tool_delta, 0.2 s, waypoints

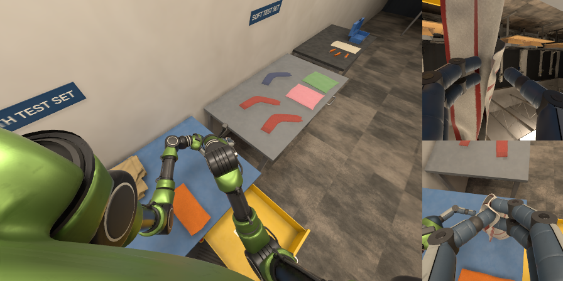R 62 551 381, 41 69 60, 83 -1 -56, 0, tips 0 -5 142, 12 7 145, -12 4 143. L 27 740 451, 90 36 -25, 29 -7 95, 28, tips 0 23 146, 12 -22 147, -12 -22 147. Base. Head 20 55. Camera 1823, 0 82 57, 100 0 0

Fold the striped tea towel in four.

R500500500t500521487i500481490m500484491 L500501508500500499501t500501500i500500500m500500500 B500500500
